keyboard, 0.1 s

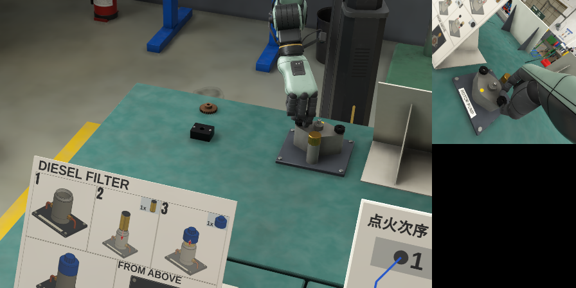R 243 1008 1589, 0 100 0, 20 0 -98, 7, tips 9 38 148, 27 75 150, 8 53 84, -13 50 75. Base. Camera 1099, 1 57 82, 100 -2 0

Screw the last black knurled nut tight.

> x7
